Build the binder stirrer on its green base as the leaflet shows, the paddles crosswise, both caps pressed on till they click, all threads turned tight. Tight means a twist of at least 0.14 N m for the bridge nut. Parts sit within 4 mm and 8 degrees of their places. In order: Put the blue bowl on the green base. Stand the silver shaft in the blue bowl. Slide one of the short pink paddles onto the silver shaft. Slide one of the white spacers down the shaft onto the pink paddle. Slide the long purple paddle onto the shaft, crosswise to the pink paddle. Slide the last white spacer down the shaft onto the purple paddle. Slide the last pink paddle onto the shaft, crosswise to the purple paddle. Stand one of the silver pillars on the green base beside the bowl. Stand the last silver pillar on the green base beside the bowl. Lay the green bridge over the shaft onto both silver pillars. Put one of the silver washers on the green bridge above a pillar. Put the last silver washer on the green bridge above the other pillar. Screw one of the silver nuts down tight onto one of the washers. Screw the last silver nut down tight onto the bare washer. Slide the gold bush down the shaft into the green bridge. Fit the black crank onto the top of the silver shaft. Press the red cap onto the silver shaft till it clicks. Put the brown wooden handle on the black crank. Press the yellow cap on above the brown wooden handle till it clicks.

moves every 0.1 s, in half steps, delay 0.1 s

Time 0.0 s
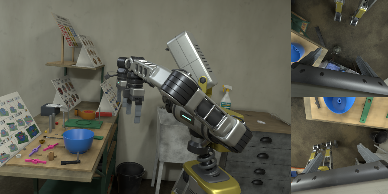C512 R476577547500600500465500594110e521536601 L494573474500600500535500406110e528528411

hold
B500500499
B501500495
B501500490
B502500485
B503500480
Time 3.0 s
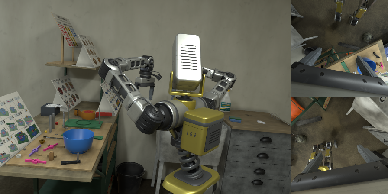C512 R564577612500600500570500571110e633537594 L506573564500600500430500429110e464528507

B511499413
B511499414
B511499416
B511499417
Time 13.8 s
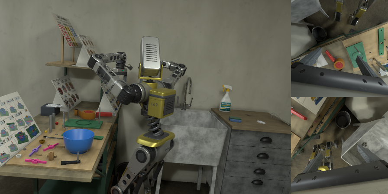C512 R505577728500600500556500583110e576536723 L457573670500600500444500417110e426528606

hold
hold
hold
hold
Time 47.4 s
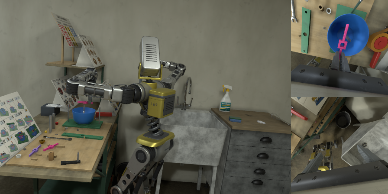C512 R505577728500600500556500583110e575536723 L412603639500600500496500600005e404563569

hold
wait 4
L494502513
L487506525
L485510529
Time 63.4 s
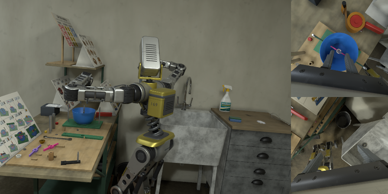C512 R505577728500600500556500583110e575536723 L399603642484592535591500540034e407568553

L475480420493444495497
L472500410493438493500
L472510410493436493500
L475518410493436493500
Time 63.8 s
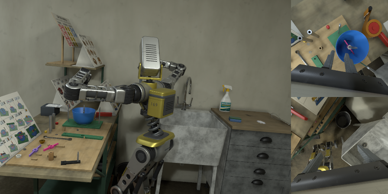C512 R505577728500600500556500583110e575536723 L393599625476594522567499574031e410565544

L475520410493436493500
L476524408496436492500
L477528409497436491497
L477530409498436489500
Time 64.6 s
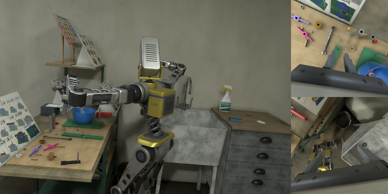C512 R505577728500600500556500583110e575536723 L383611586481598496477500597028e422568525

L478536415504436491497
L478538415506436492500
L478538415506436495500
L478540415506436495500
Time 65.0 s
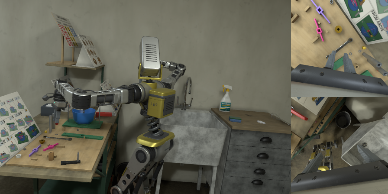C512 R505577728500600500556500583110e575536723 L378619567491599492434500575025e429569518

L480542416506436495500
L479544418508438496500
L476544418507438497497
L478544422507440497500
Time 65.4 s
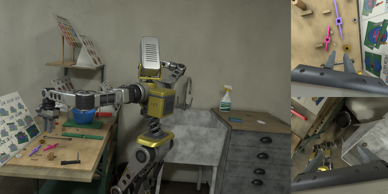C512 R505577728500600500556500583110e575536723 L373628549498600495407500536025e435569514

L482542431508446498500
L485536448507460500500
L489526466503476502500
L496514485500488500500
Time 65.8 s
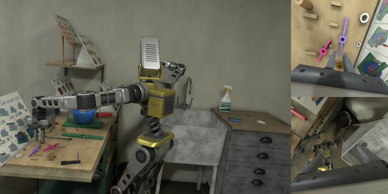C512 R505577728500600500556500583110e575536723 L369637536500600501400500501022e436569512

hold
hold
hold
hold
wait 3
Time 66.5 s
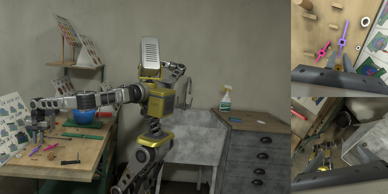C512 R505577728500600500556500583110e575536723 L369638535500600500400500498022e436569513

hold
L498516499
L498530499
L500534500499502502500
L500526500
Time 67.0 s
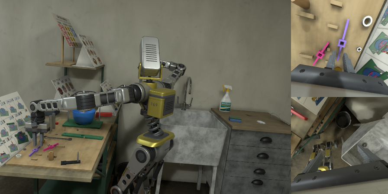C512 R505577728500600500556500583110e575536723 L369642535500600500400500499022e435569513

L500516500
L500506500
hold
L500498500502500501478
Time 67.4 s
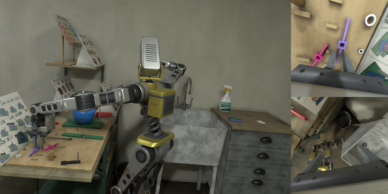C512 R505577728500600500556500583110e575536723 L369645535500600500400500499022e435570513

hold
L500500500
hold
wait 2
L501480506500504500500
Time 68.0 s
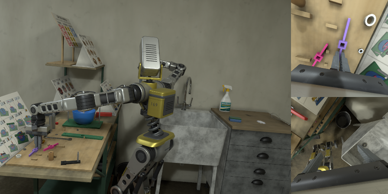C512 R505577728500600500556500583110e575536723 L369645535499600500400499499005e435570513

L504458512500510500500
L507440532500528500500
L513430552500548500500
L517434567498560499500
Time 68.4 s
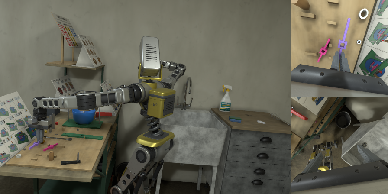C512 R505577728500600500556500583110e575536723 L370635540499600501401499514005e436569512

L518444573498566499500
L517454575501568498500
L518458573501568498500
L519464574500568500500
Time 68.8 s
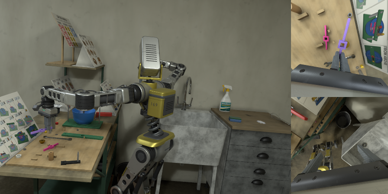C512 R505577728500600500556500583110e575536723 L374623555500600500420499559005e434569514

L518468576500568500500
L518470576501566498500
L518470576501566498500
L519474574500568500500
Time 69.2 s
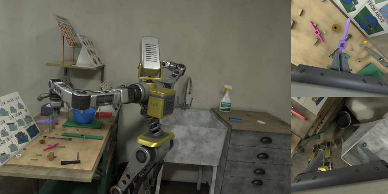C512 R505577728500600500556500583110e575536723 L378616571500600500459500591005e429570518

L519476574500568500500
L518476573500568500500e464496538
L517478575500566500500e463494543
L518480576500566500500e464496546
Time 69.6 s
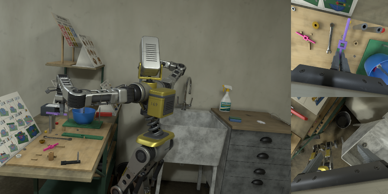C512 R505577728500600500556500583110e575536723 L383610587500600500509500600005e421570526

L519482574501568498500e464500548
L518480573501568498500e466498549
L518482573500566500500e466496557
L518484576502566501500e472496558
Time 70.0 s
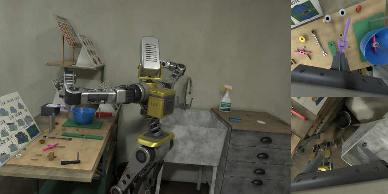C512 R505577728500600500556500583110e575536723 L387606603501600500556500583005e414569537

L518486576502568501500e474494560
L518486573500568500500
L518488573500566500500
L517492570500564500500e484482559
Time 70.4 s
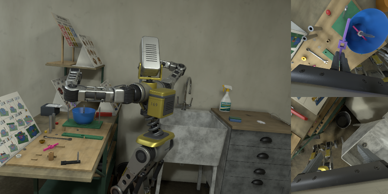C512 R505577728500600500556500583110e575536723 L391603619501600500589500545005e408568550

L515494563500558500500e488476553
L512500550503544499500
L509504533503532499500
L503504517500516500500
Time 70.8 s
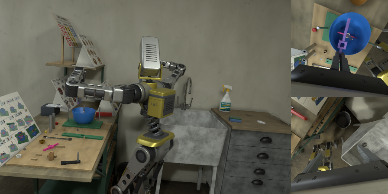C512 R505577728500600500556500583110e575536723 L394603632501600500600499508005e405565562

L501502506
L502500501500500500500
hold
hold
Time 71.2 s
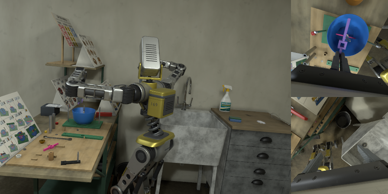C512 R505577728500600500556500583110e575536723 L395603633501600500600499503005e405565564

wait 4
L513502506
L524506511
L527510514499498502500
L524512511
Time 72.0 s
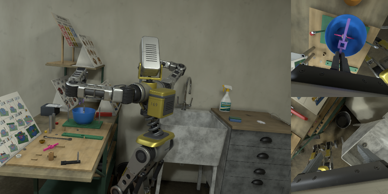C512 R505577728500600500556500583110e575536723 L397604634500600500600500503005e405565565

L513508506
L504502501501500498500
L500500500
hold
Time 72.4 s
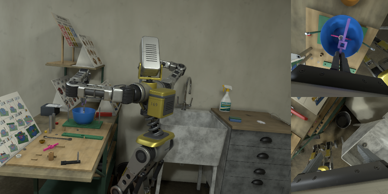C512 R505577728500600500556500583110e575536723 L400605636500600500600500504005e404566566

L500502500
L500514500
L500526500
L500534500
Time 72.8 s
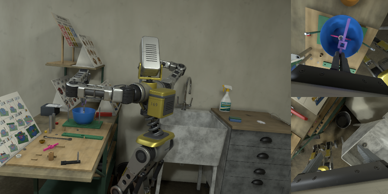C512 R505577728500600500556500583110e575536723 L400606636500600500600500504005e404566565

L500534500
L500536500
L499534502
L500532500
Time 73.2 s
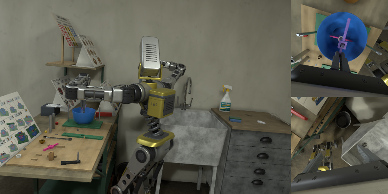C512 R505577728500600500556500583110e575536723 L400614636501600500600500505005e404570565

L502528501
L500524500
L500520500
hold
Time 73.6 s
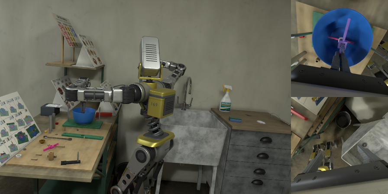C512 R505577728500600500556500583110e575536723 L400620636500600500600500504005e405572564

hold
L500500500
hold
L500504500
L500520500
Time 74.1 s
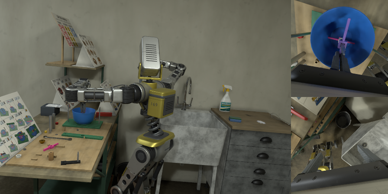C512 R505577728500600500556500583110e575536723 L400621636500600500600500504005e405573564

L500536500
L500540500
L500532500
L500518500
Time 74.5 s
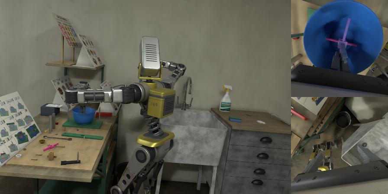C512 R505577728500600500556500583110e575536723 L400628636501600500600499504005e405576564

hold
L500502500
hold
L500502500500500500512
hold
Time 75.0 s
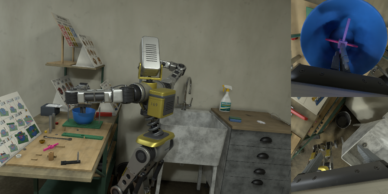C512 R505577728500600500556500583110e575536723 L400630636500600500600500504005e405577564

hold
hold
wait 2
L500480500
L500458500
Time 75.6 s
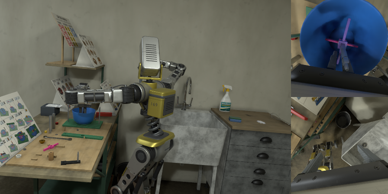C512 R505577728500600500556500583110e575536723 L400630636500600500600500504017e405577564

L500440500
L497434493
L490448472
L482472441500500500504
